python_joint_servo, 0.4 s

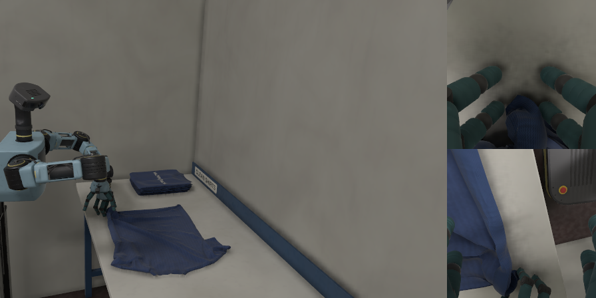R joints 101 16 -106 110 -84 75 98, 361 9 926, 0 0 -100, -99 12 0, 112, tips 18 -66 131, 19 66 131, -19 66 131, -19 -67 131. L joints 75 54 -100 118 -109 75 118, 383 182 816, -1 0 -100, 64 77 0, 33, tips 19 24 131, 19 -25 131, -19 -24 131, -19 25 131. Torso joints 692. Base. Camera 368 -1792 1750, 30 92 -27, 96 -28 9
right.servo_j([1.768, 0.278, -1.849, 1.914, -1.465, 1.303, 1.715])
right.gripper.move(0.112)
right.move_thumb(0.018, -0.066, 0.131)
right.move_index(0.019, 0.066, 0.131)
right.move_middle(-0.019, 0.066, 0.131)
right.move_ring(-0.019, -0.067, 0.131)
left.servo_j([1.305, 0.936, -1.751, 2.060, -1.904, 1.308, 2.055])
left.gripper.move(0.033)
left.move_thumb(0.019, 0.024, 0.131)
left.move_index(0.019, -0.025, 0.131)
left.move_middle(-0.019, -0.024, 0.131)
left.move_ring(-0.019, 0.025, 0.131)
torso.move(0.692)
base.move(0.000, 0.000, 0.000)

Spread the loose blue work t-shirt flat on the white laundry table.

right.move_middle(-0.019, 0.065, 0.131)
left.gripper.move(0.018)
left.move_thumb(0.019, 0.016, 0.131)
left.move_index(0.019, -0.017, 0.131)
left.move_middle(-0.019, -0.016, 0.131)
left.move_ring(-0.019, 0.017, 0.131)
